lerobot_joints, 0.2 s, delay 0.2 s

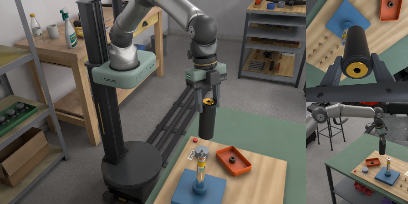R joints 31 46 -10 56 7 66 0, 609 -416 349, 16 -13 -98, 64 77 0, 48. Torso joints 577. Base. Camera 780 -1072 801, -40 74 -54, 89 45 -5
{"j1.pos": 31.2, "j2.pos": 46.0, "j3.pos": -9.8, "j4.pos": 56.3, "j5.pos": 7.2, "j6.pos": 66.1, "j7.pos": 0.0, "grip.pos": 44, "t1.pos": 576.8, "forward.pos": 0.0, "left.pos": 0.0, "turn_left.pos": 0.0}

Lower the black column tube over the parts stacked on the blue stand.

{"j1.pos": 36.2, "j2.pos": 55.4, "j3.pos": -9.2, "j4.pos": 39.0, "j5.pos": 8.2, "j6.pos": 73.4, "j7.pos": -2.6, "grip.pos": 35, "t1.pos": 576.9, "forward.pos": 0.0, "left.pos": 0.0, "turn_left.pos": 0.0}
